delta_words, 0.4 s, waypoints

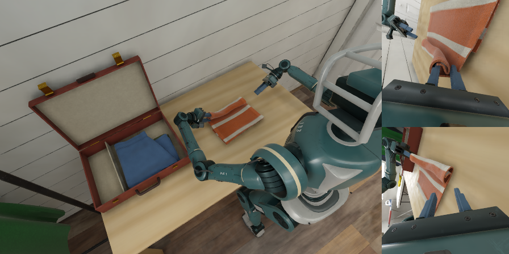R 323 941 839, -73 56 -40, 8 64 76, 43. L 22 949 671, 73 56 40, -42 82 -38, 24. Base. Camera 1006, -8 84 54, 100 9 0

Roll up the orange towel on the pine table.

R left 5 down 1 near 3 tipnear 25 cw 19 tipright 14 open 6 L right 0 open 1 B500500500
